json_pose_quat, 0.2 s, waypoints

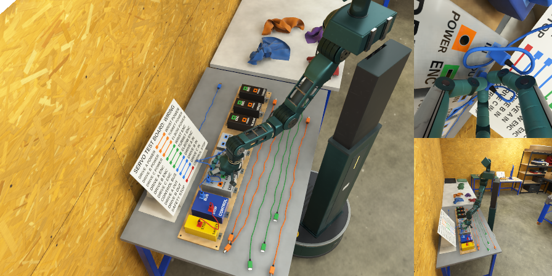R 218 527 95, 56 35 -75, 64 38 66, 6, tips 0 -2 144, 14 8 150, -14 8 150. Base. Camera -548 1128 1556, 50 -38 -78, -65 -76 -5
{"arm": {"position": [0.218, 0.527, 0.095], "rotation": [0.169, 0.461, 0.813, 0.311], "gripper": 0.006, "thumb": [0.000, -0.002, 0.144], "index": [0.014, 0.008, 0.150], "middle": [-0.014, 0.008, 0.150]}, "base": [0.000, 0.000, 0.000]}

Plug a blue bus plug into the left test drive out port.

{"arm": {"position": [0.220, 0.527, 0.082], "rotation": [0.170, 0.461, 0.815, 0.308], "gripper": 0.027, "thumb": [0.000, 0.007, 0.138], "index": [-0.029, -0.009, 0.109], "middle": [0.029, -0.009, 0.110]}}
